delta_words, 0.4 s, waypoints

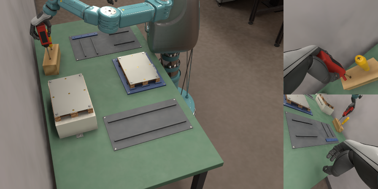R -183 892 1771, 0 100 0, -60 0 -80, 26, tips 15 26 124, 24 67 126, 6 67 125. L -493 803 1228, -1 100 1, 94 0 33, 36, tips 16 -21 124, 24 -72 125, 6 -71 126. Base. Camera 1016, 0 70 71, 100 0 0

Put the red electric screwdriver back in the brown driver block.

R right 0 open 1t500499500i500500500m500500500 L down 43 close 15t504463487i498520495m499516495 B500500500
